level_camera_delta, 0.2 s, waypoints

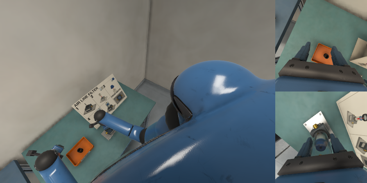R -236 825 259, 0 100 0, -54 0 84, 58. L -498 723 66, -47 86 18, 36 0 93, 69. Base. Camera 1763, 0 80 60, 100 0 0

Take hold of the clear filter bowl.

R500499500500445500500 L500500500 B500500500
